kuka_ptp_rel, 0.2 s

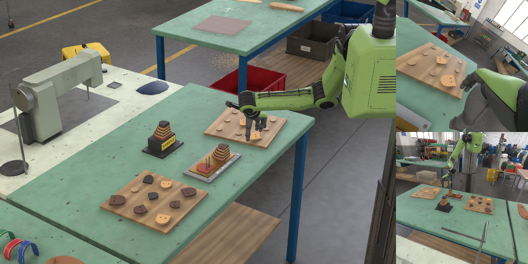R joints 0 34 86 -105 120, 340 -489 101, 3 -5 -100, -58 -82 2, 73, tips 15 2 124, 24 90 126, 7 90 125, -10 40 66. Torso joints 923. Base. Camera 605 1570 1283, -2 -87 -49, -100 2 -1

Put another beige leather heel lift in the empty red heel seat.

PTP_REL {A1 1.80, A2 2.29, A3 -8.96, A4 9.17, A5 -11.53}
GRIP(73.2)
